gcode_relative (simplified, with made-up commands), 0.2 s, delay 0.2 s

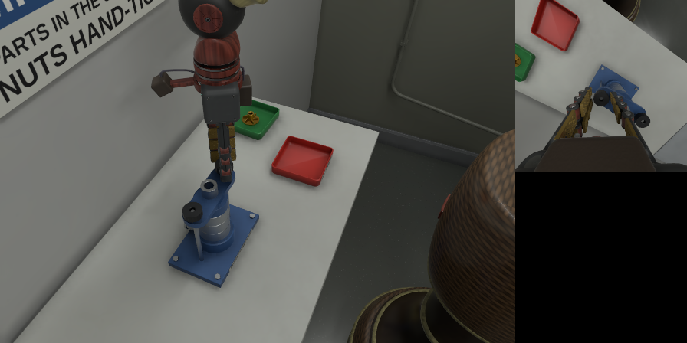R 553 326 173, 0 0 -100, -69 72 0, 38. Camera 229 692 670, 39 -56 -73, -82 -57 0

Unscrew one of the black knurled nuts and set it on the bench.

G91 G1 X0.0 Y0.0 Z0.0 A0.0 B0.0 C0.0 S26.3
